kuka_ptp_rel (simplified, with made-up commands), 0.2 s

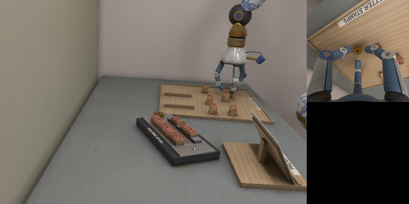R joints 31 24 6 123 -4 34 -53, 400 -163 41, 0 1 -100, 86 50 0, 40, tips 0 -28 147, 25 14 147, -24 14 147. Torso joints 541. Base. Camera 697 946 347, -2 -95 -32, -100 0 6

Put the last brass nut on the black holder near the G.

PTP_REL {A1 -0.86, A2 1.46, A3 -0.69, A4 0.28, A5 -0.86, A6 -1.92, A7 1.14}
